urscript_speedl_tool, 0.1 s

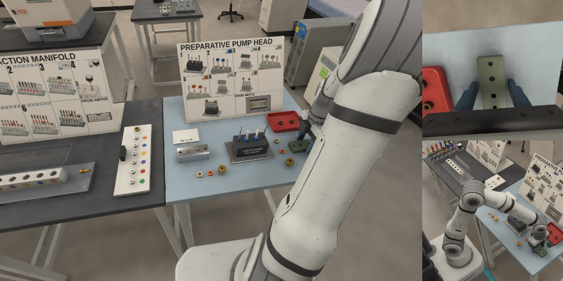R 343 556 486, 1 100 -1, 18 -1 -98, 56. Camera 1423, 0 74 67, 100 0 0

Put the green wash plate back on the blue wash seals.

speedl(in_tool([0.001, -0.002, 0.004, 0.00, 0.00, 0.00]), a=5)
rq_move(168)
